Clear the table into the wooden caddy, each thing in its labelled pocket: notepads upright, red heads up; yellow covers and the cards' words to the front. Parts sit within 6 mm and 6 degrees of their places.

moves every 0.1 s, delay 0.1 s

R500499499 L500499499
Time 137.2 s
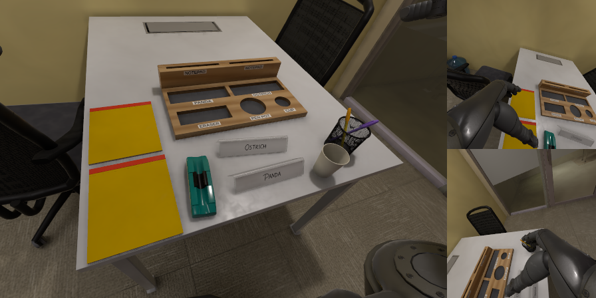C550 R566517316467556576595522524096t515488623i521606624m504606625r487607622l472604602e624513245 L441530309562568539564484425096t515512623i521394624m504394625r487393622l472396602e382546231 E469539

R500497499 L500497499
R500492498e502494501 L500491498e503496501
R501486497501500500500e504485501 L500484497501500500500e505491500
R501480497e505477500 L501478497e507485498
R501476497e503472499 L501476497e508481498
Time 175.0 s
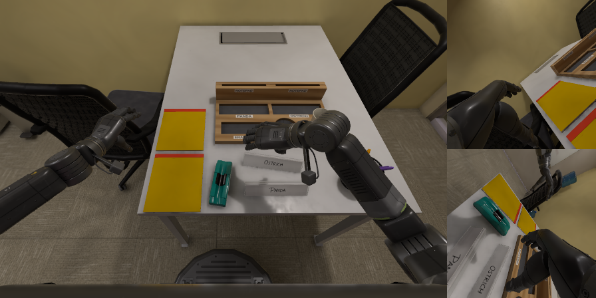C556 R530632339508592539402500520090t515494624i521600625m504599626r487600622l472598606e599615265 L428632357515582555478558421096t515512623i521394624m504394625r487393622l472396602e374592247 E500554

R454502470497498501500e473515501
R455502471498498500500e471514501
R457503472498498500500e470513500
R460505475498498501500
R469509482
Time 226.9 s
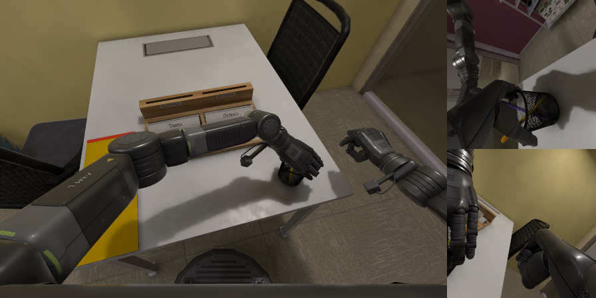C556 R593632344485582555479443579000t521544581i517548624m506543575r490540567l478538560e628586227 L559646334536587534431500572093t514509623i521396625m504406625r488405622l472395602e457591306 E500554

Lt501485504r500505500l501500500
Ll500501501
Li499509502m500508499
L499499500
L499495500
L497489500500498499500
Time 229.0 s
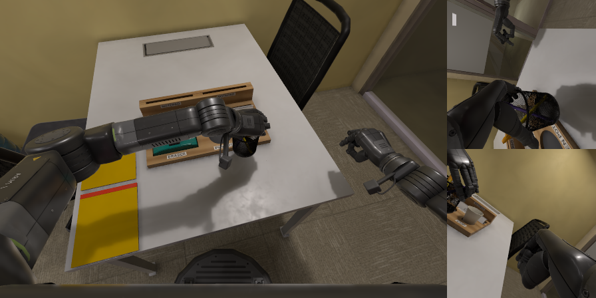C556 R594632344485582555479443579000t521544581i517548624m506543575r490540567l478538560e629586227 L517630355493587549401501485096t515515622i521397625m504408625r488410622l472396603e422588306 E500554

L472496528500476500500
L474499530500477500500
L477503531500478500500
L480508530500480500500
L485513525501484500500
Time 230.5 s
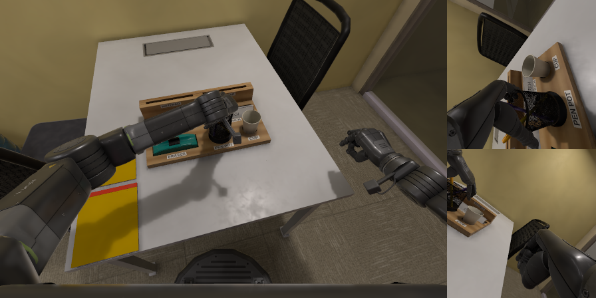C556 R594632344485582555479443579000t521544581i517548624m506543575r490540567l478538560e629586227 L498637378466587536428500431096t515515622i521397625m504407626r488410622l472396603e428593305 E500554

L499503496
L500507497
L499510499l500498499
L499510499
L499508500
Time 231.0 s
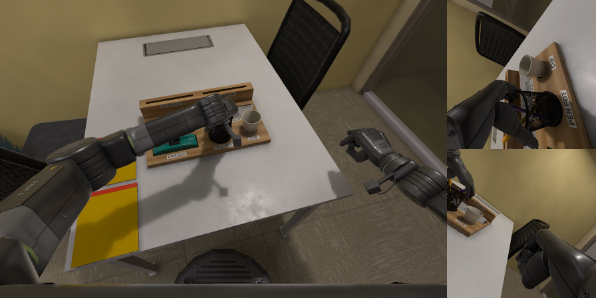C556 R594632344485582555479443579000t521544581i517548624m506543575r490540567l478538560e629586227 L498640377466587535428500431096t514514622i521397625m504407626r488410622l472397603e428594304 E500554

L500506500
L499504500
hold
hold
L499499499
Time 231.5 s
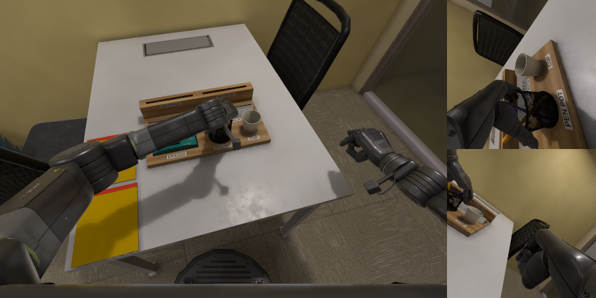C556 R594632344485582555479443579000t521544581i517548624m506543575r490540567l478538560e629586227 L498644377466587535428500431096t514514622i521397625m504407626r488410622l472396602e429596303 E500554

hold
Lt501481505l500501500
hold
Ll500499499
L500499499l500496498
hold
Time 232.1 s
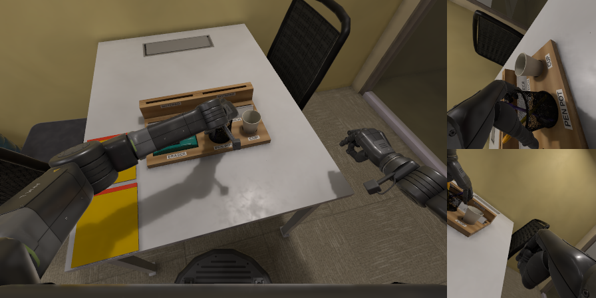C556 R594632344485582555479443579000t521544581i517548624m506543575r490540567l478538560e629586227 L498644377465587535428500431096t515515622i521397625m504407626r488410622l472396602e429596303 E500554

L499499499
Ll500502501
Lt500484505i499506502m500506500
Lt500494502i500502501m500502500l500499500
Lt501500500i500499500m500499500
Lt500501500i500499500r500498500l500497498
Lt500502499i500499500m500498500r500497500l500496497
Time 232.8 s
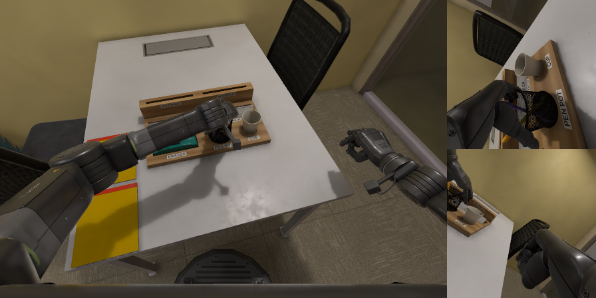C556 R594632344485582555479443579000t521544581i517548624m506543575r490540567l478538560e629586227 L498644377465587535428500431096t515516622i521396625m504406626r488410622l472394601e429596303 E500554

Lt499503498i500498499r500497500l500496497
Lt500504497i500495497m500494500r500494500l500494496
Lt500507495i500487493m500486498r500486500l500494495
Lt500506495i501485491m500484496r500482497l500496497
Lt500505496i501493495r500486496l499500500
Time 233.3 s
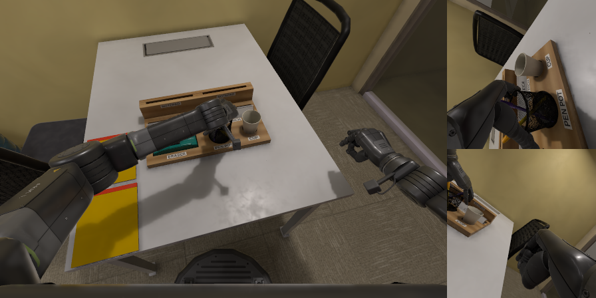C556 R594632344485582555479443579000t521544581i517548624m506543575r490540567l478538560e629586227 L498644377465587535428500431096t515524617i520389622m504395625r488397622l473389598e429596303 E500554

Lt500500499i500502500
Lt500494504
Li500503502l500499499
Lt500494503
Lt500493503i500507503m500504501
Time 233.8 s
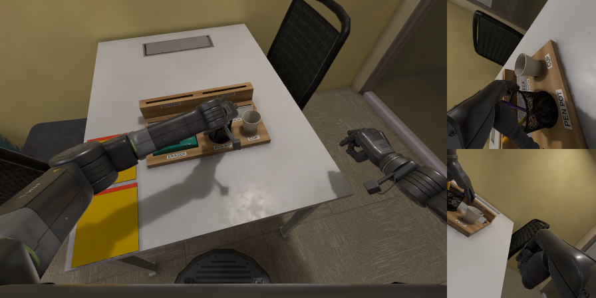C556 R594632344485582555479443579000t521544581i517548624m506543575r490540567l478538560e629586227 L498644377465587535428500431096t515520619i521388620m504387622r488387618l472392600e429596303 E500554

Lt500502498i500501500m500501500l499497498
Lt500501500m500499500
Lt500501500i500497499
hold
Lt500499500
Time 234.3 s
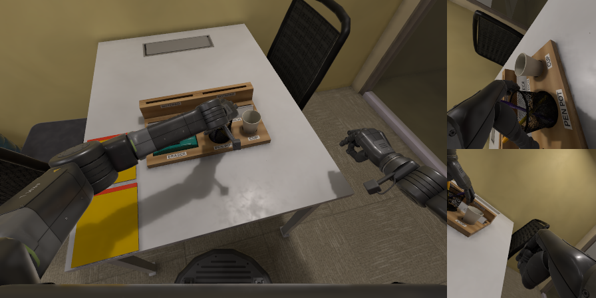C556 R594632344485582555479443579000t521544581i517548624m506543575r490540567l478538560e629586227 L498644377465587535428500431096t515519620i521389621m504388622r488387618l472390598e429596303 E500554

Ll500501500
L501495498
L503489495e500494504
L507481492l500497498
L508477491
L508477491
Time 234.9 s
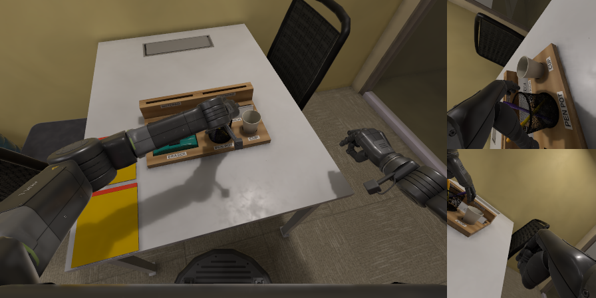C556 R594632344485582555479443579000t521544581i517548624m506543575r490540567l478538560e629586227 L499640375465587535428499431096t515518620i521389621m504387622r488387618l472393600e429594304 E500554

L506483493l500500499
L503491496
hold
L499499500l500499500
Ll500501501
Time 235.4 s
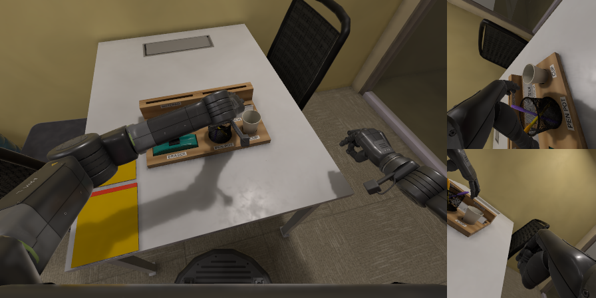C556 R594632344485582555479443579000t521544581i517548624m506543575r490540567l478538560e629586227 L502633372465587535428500431096t515518620i521389621m504387622r488387618l472391598e429592306 E500554

L499498500t500498501i500503501m500503501r500502501l500503503
L500495499t500496503i500505503m500506503r500505503l500505503
L500490497l500504503
L497484494499497499500t500496502m500501500r500504502
L492479491499493498500t500492503i500505502m500503501
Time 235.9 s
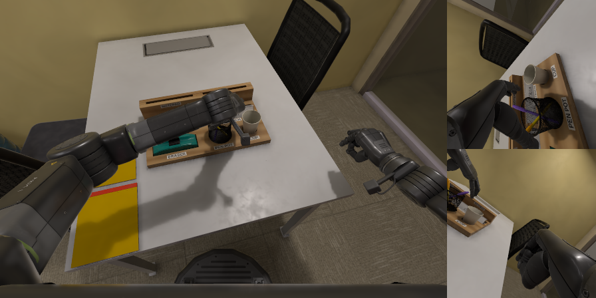C556 R594632344485582555479443579000t521544581i517548624m506543575r490540567l478538560e629586227 L503631372466587535428500431096t515515622i521392623m504392625r488391621l472394601e430592306 E500554

L484477487499488496500t500498501i500501501m500501501
L477479484498484494500m500501501
L469481482497480492500
L464484481497478492500e480502493
L462487481497476492500
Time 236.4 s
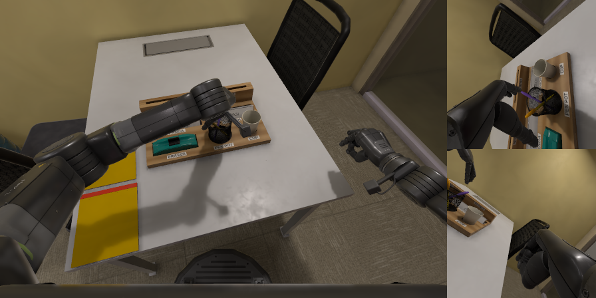C556 R594632344485582555479443579000t521544581i517548624m506543575r490540567l478538560e629586227 L493621365466591525446503416096t515512623i521396625m504394626r488393621l472395602e424592305 E500554

L462490480496476491500
L462495480496476491500
L461500480497476491500
L461507480497476491500
L461513480496476492500
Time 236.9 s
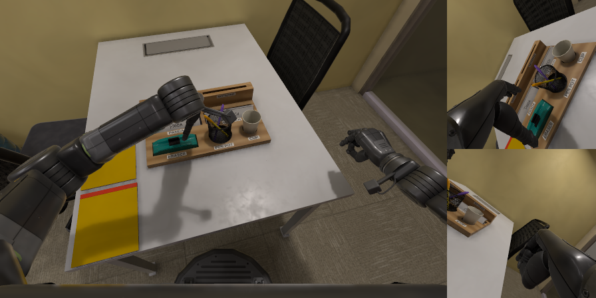C556 R594632344485582555479443579000t521544581i517548624m506543575r490540567l478538560e629586227 L474617354475597507486503401096t515512623i521396625m504394625r488393621l472395602e413595298 E500554

L461516481496476492500e479511477
L461516481497476492500e478509475
L461514480497476491500
L461513480497476491500
L462511480497477492500
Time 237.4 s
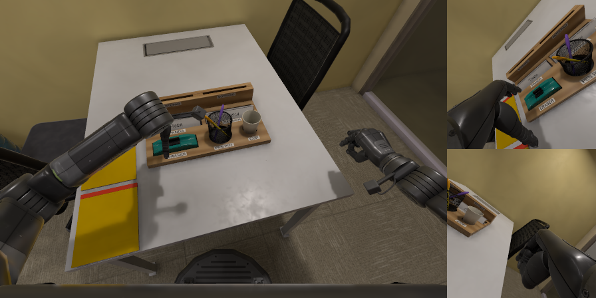C556 R594632344485582555479443579000t521544581i517548624m506543575r490540567l478538560e629586227 L455625343492599494530496405096t515512623i521396625m504394625r488393621l472395602e401601285 E500554

L461510480496477492500
L460509480496476491500
L461508479497476491500
L462508479497477491500e479497469
L461508479497477491500e475489470
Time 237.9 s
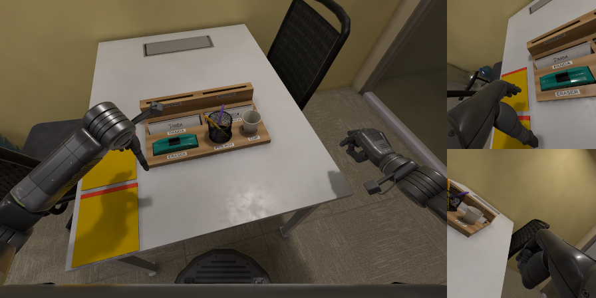C556 R594632344485582555479443579000t521544581i517548624m506543575r490540567l478538560e629586227 L436630333512599489566483426096t515512623i521396625m504394625r488393621l472395602e391604269 E500554

L461508480497477492500e470479471
L461509480497477492500e468472471
L461509479496476491500e472472469
L462509479496476491500e478476467
L462508479497476491500e482477466
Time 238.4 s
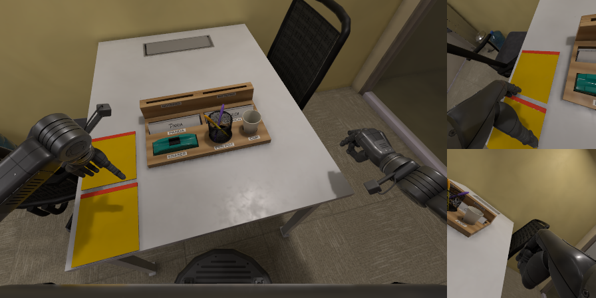C556 R594632344485582555479443579000t521544581i517548624m506543575r490540567l478538560e629586227 L416635322532594493586468461096t515512623i521396625m504394625r488393621l472395602e376593253 E500554

L462509479497477491500
L463513479497477492500
L465518480497478492500
L468526482497480493500
L472533484497483494500
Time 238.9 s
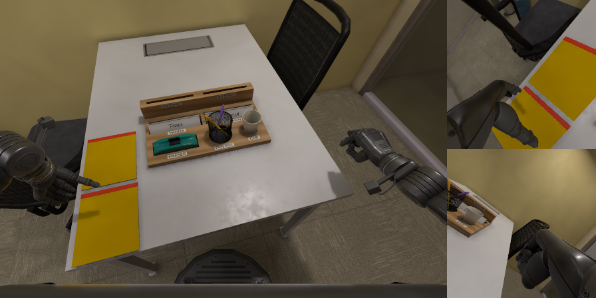C556 R594632344485582555479443579000t521544581i517548624m506543575r490540567l478538560e629586227 L398641312548588505588452500096t515512623i521396625m504394625r488393621l472395602e369583236 E500554

L480534488498487495500
L486532492499491497500
L493524496
L497515499499499500500
L500507501
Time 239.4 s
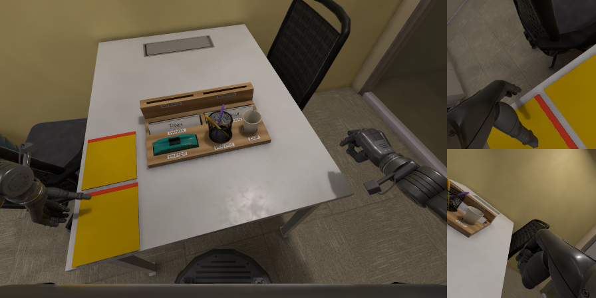C556 R594632344485582555479443579000t521544581i517548624m506543575r490540567l478538560e629586227 L388657306553584513582446520096t515512623i521396625m504394625r488393621l472395602e372588228 E500554

hold
hold
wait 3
L500500502
hold
hold
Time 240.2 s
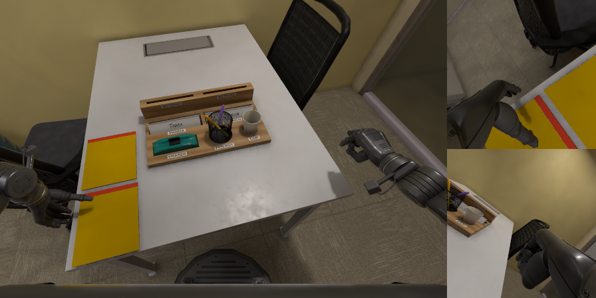C556 R594632344485582555479443579000t521544581i517548624m506543575r490540567l478538560e629586227 L388659306553584513582446520096t515512623i521396625m504394625r488393621l472395602e372589229 E500554

hold
L500507501
L500515501
L500523501
L500526500
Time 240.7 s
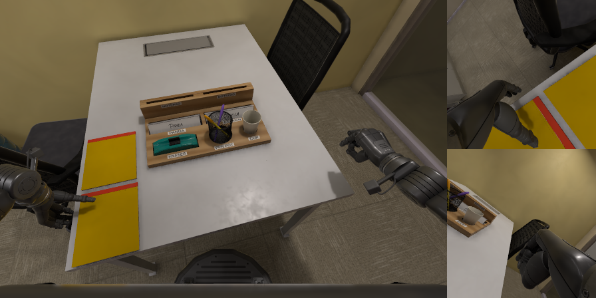C556 R594632344485582555479443579000t521544581i517548624m506543575r490540567l478538560e629586227 L388663306553584513582446520096t515512623i521396625m504394625r488393621l472395602e373590229 E500554

L500524500
L500517501
L499510499
L498507496
L493505492t501491504
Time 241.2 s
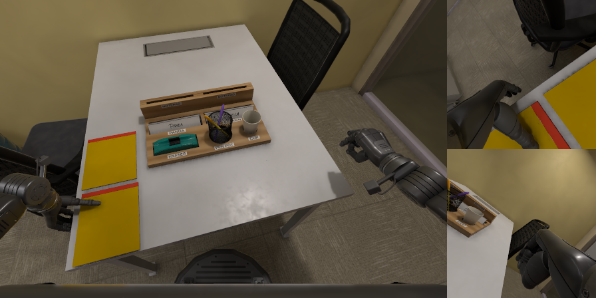C555 R594632344485582555479443579000t521544581i517548624m506543575r490540567l478538560e629586228 L387671306554583513581445520096t515520620i521396625m504394625r488393621l472395602e376595230 E500554

L488504488t500488505
L485503484t499485506
L483502483t499482507
L483503482t498481507
L483502483t498479507
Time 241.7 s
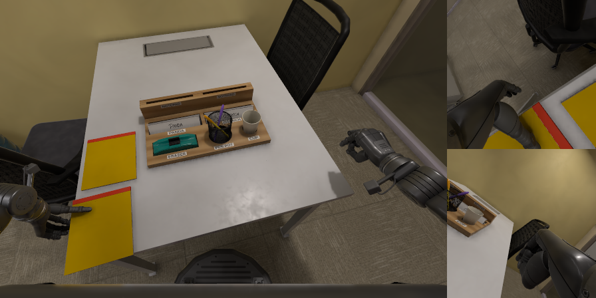C556 R594632344485582555479443579000t521544581i517548624m506543575r490540567l478538560e629586228 L381672300554583514581445520096t517521619i521396625m504394625r488393621l472395602e374592225 E500554

L485501485499500500500t497478507
L487498488500500499500t497476507
L491493492501500496500t497477506
L496489497501500495500t498478505e496489494
L498488500501500495500
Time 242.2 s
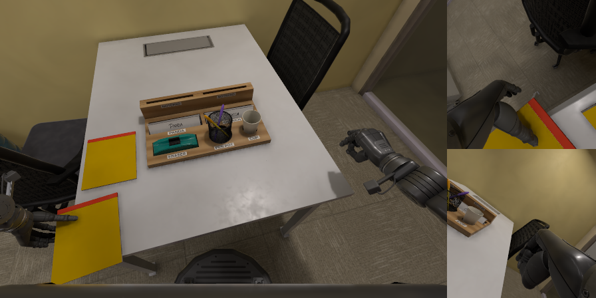C556 R594632344485582555479443579000t521544581i517548624m506543575r490540567l478538560e629586228 L375669295558580515578440519096t515507625i521396625m504394625r488393621l472395602e373587219 E500554

L499490501501500496500t499492501
L500494501t500503500
Lt501514498
Lt501515497
hold
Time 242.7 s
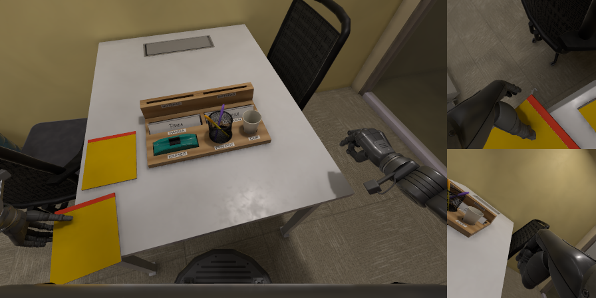C556 R594632344485582555479443579000t521544581i517548624m506543575r490540567l478538560e629586228 L375666295562577516575436519095t514504625i521396625m504394625r488393621l472395602e372584218 E500554

hold
L500499501500500498500t500495501i500503501m500503500r500504500l500502501
L499499501501500495500t500490501i500508501m500508500r500509500l500506503
L499500501502499493500t500488501i500511501m500512500r500513500l500508504
L499500501503499491500t500489500i500508499m500512500r500513500l500505502
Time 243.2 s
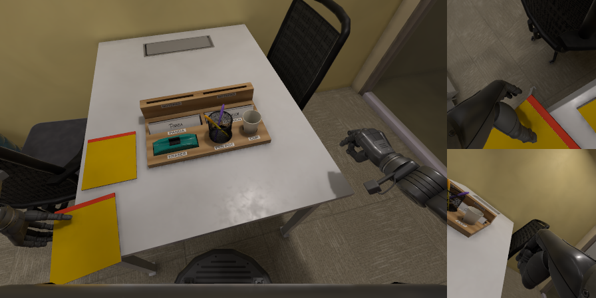C556 R594632344485582555479443579000t521544581i517548624m506543575r490540567l478538560e629586228 L375666295565574517572433518087t515503625i521403627m504399625r488400621l472400604e372585218 E500554

L498500501503499489500t500490500i500504498m500512500r500513500l500502501
L498500501504498489500t500489500i500506499m500512500r500513500l500502501
L498500501504498489500t500488500i500511500m500512500r500512500l500506503
L498500501504499489500t500489500i500512500m500512500r500512500l500512503
L499500501503499489500t500491500i500511500m500512500r500512500l501515502
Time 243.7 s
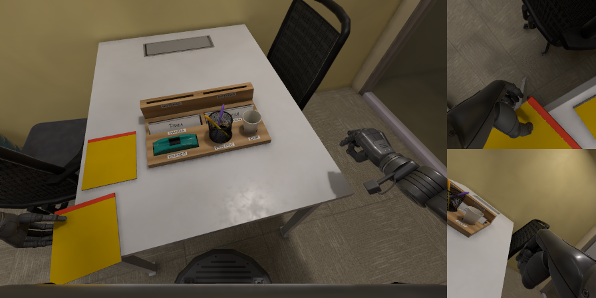C556 R594632344485582555479443579000t521544581i517548624m506543575r490540567l478538560e629586228 L375665295577559523557419515053t515486625i521417626m504419626r488421621l472407608e374588217 E500554

L499500501503498489500t500491500i500512500m500511500r500505500l500513500
L499501501503498489500t500497500i500505500m500506500r500505500l500511500
L499501501504499489500t500497500i500506500m500503500l500505500
L499500501504499489500t500497499m500502499l500506500
L500500501503498489500t501488497i500508498m500504498
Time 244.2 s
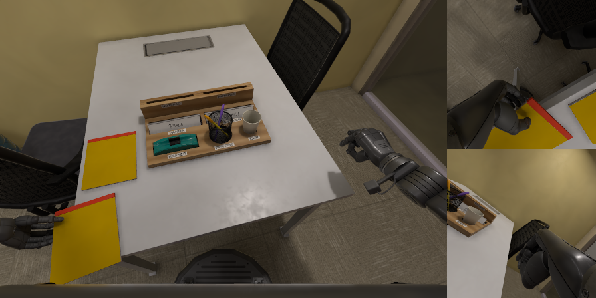C556 R594632344485582555479443579000t521544581i517548624m506543575r490540567l478538560e630586228 L374665295587540528539409511032t515477625i521430626m504431626r488431621l472426609e377593219 E500554

L501500502503498490500t500497500i500502500m500501500
L502501502503499490500t500502501i500499500m500499501
L502501502503499490500
L503500502503499490500
L503500502503499491500
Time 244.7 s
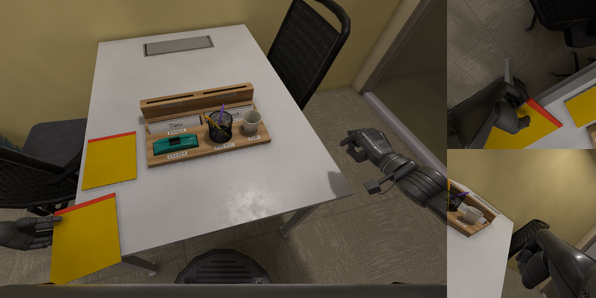C556 R594632344485582555479443579000t521544581i517548624m506543575r490540567l478538560e629586228 L375665296592521533521402506027t515474625i521432625m504432625r488432621l472429609e379598223 E500554

L502500502503499490500
L502501502503499490500
L503501502503499491500
L503500502502499493500
L502500501501499495500
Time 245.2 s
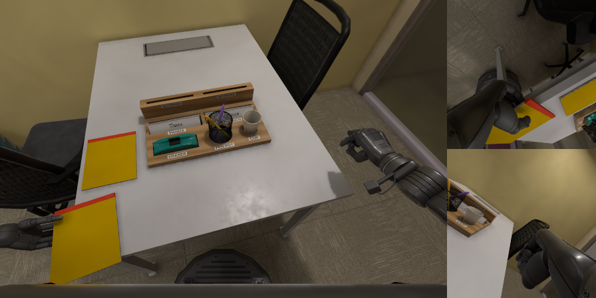C556 R594632344485582555479443579000t521544581i517548624m506543575r490540567l478538560e630586228 L377664297594503535503400501028t515475625i521432625m504432625r488432621l472429609e382603229 E500554

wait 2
L500499501
hold
Lt500496500i500502500m500503500r500502500l500503500
Lt500494500i500504500m500505500r500504500l500505500
Lt500494500i500504500m500505500r500504500l500505500
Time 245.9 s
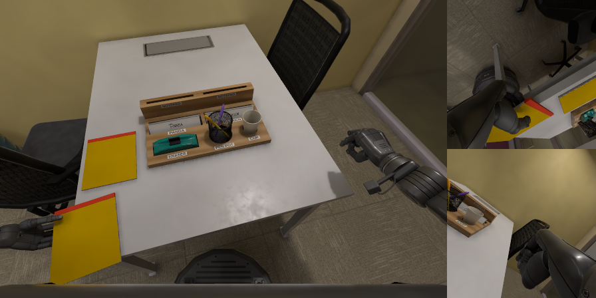C556 R594632344485582555479443579000t521544581i517548624m506543575r490540567l478538560e629586228 L377664297593500536500400500027t515474625i521432625m504433626r488432621l472430609e382604230 E500554

Lt500495500i500504500m500506500r500504500l500505500
Lt500495500i500504500m500506500r500504500l500505500
Lt500495500i500504500m500506500r500504500l501505500
Lt500495500i500505500m500506500r500505500l501505500
Lt500495500i500505500m500506500r500504500l500505500
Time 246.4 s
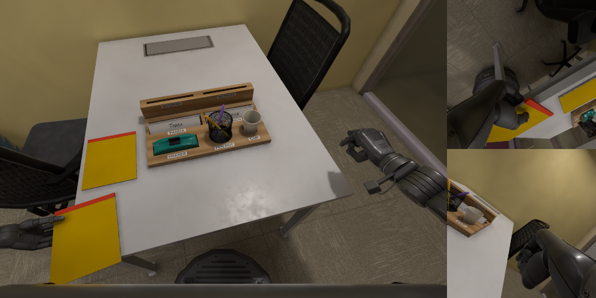C556 R594632344485582555479443579000t521544581i517548624m506543575r490540567l478538560e629586228 L377664297593500536500400500010t515465625i521439625m504442626r488439621l472438609e382604230 E500554

Lt500495499i500505500m500501499r500505500l500505500
Lt500499500i500505500r500505500l500505500
Li500505500r500505500l500504500
Lt502482494i500508497m500507498r500502499l500504500
Lt504465483i499515493m501511496r500504498l500502500
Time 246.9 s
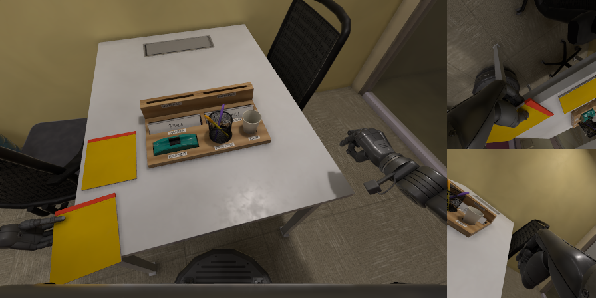C556 R594632344485582555479443579000t521544581i517548624m506543575r490540567l478538560e630586228 L377664297593500536500400500004t515464625i521445626m504444625r488445622l472446609e382604230 E500554

Lt507454471i499521488m501513493r501506498l501502499
Lt507456472m501513493r501505498l502503499
Lt506457473i499522488m500514493r501506498
hold
hold
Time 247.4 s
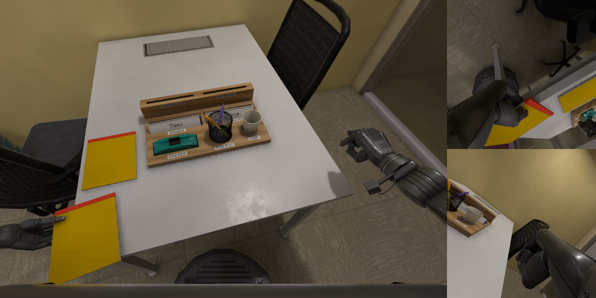C556 R594632344485582555479443579000t521544581i517548624m506543575r490540567l478538560e629586228 L377664297593500536500400500000t515460624i520445625m504446625r488446622l472447609e382604230 E500554

hold
L500496501
L500491501
L502483502500500500500
L505477503501500500500
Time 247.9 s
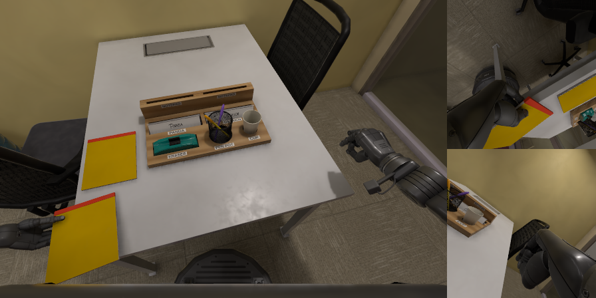C556 R594632344485582555479443579000t521544581i517548624m506543575r490540567l478538560e630586228 L377663297593500536501400500000t516460624i521445625m501446625r488447621l473448609e382603229 E500554

L511470507503500500500
L518466512506501500500
L528467518509501501500i498523488m504514492l500501500
L535469522511501501500e506503485
L540471525512501500500e509506489
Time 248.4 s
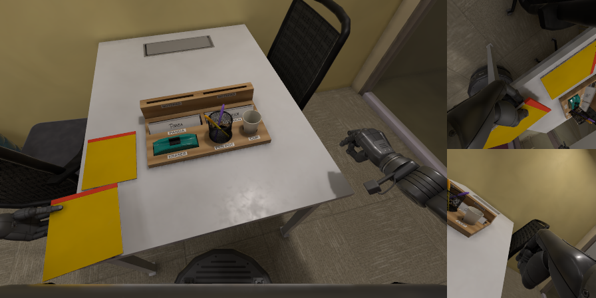C556 R594632344485582555479443579000t521544581i517548624m506543575r490540567l478538560e630586228 L384648302594499535502400491000t516460624i521445625m502447625r488448621l473449609e382601220 E500554

L541472527513501501500t504458474m501514493
L542473527514501501500
L542473527514501501500
L542475527513501501500m504514492l500501500
L543477528513501501500
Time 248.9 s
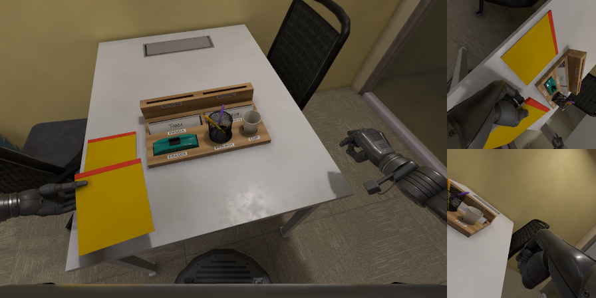C555 R594632344485582555479443579000t521544581i517548624m506543575r490540567l478538560e629586228 L406634315595493532504405468000t516460624i521445625m501447625r488448621l473450609e387606217 E500554

L544479528514501501500
L545480528514501501500t503458474m499513494
L545481529514501501500
L544481529514501502500
L544482529514501502500
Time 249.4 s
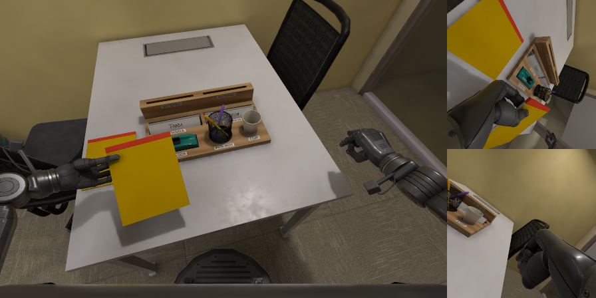C556 R594632344485582555479443579000t521544581i517548624m506543575r490540567l478538560e629586228 L429623329595488528506417445000t517460624i521445625m506446625r488448621l473451609e394614223 E500554

L545481529514501501500
L545481529515501501500
L544481529515501501500
L544482529514501502500
L544482529514500502500
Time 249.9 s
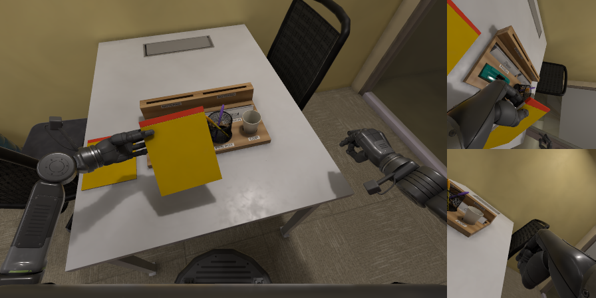C556 R594632344485582555479443579000t521544581i517548624m506543575r490540567l478538560e629586227 L453612343596484521506435424000t516460624i521445625m506446625r488448621l473451609e403622237 E500554

L544482528514500502500t502458474m499514493l501500500
L544482529514501501500
L544482529514501501500
L544481529514501502500m503514492l499500500
L543480528513501502500
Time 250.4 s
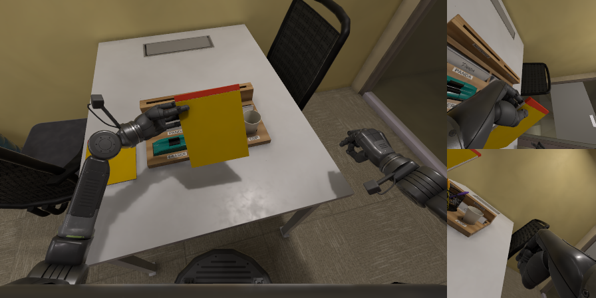C556 R594632344485582555479443579000t521544581i517548624m506543575r490540567l478538560e629586227 L477603357597482515506457410000t515460624i521445625m501447625r488449621l474450609e418626254 E500554

L542478528513500501500e524495535
L542477527513500501500i498522489m496513493r500502499e517490537
L541476527514501502500e508484540
L540480527513501502500e503479541
L541485527513501501500m503515492l501500499e508477540
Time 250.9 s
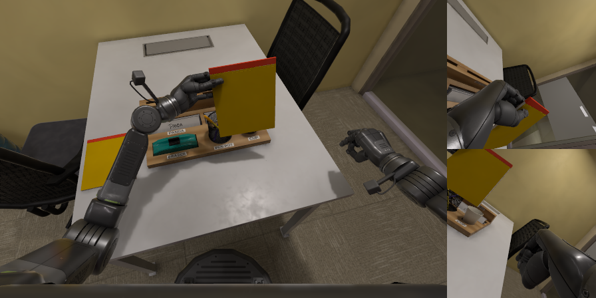C556 R594632344485582555479443579000t521544581i517548624m506543575r490540567l478538560e629586227 L500591371598483509505481402000t515460624i522445625m502447625r488448621l473450609e428622274 E500554

L541495528514500501500e529483532
L541502529514500502500
L539507526512500502500
L534507522511500501500e548485516
L524506515508500500500i498524488m504515492l499499500e531485514
